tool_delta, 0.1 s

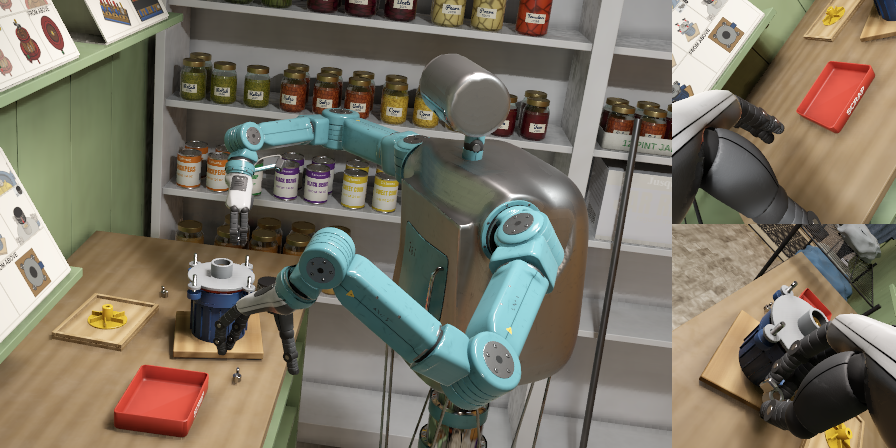R -143 728 1832, 0 100 -1, -4 -1 -100, 9, tips 15 34 124, 24 57 125, 6 57 125. L -53 671 1213, 0 100 0, 89 0 -45, 96, tips 15 12 123, 21 -106 124, 4 -106 125. Base. Camera 1760, 3 35 94, 100 -9 0

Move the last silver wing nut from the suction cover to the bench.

R486463532501499525491t501509497i499495498m500496498 L500500500 B500500500
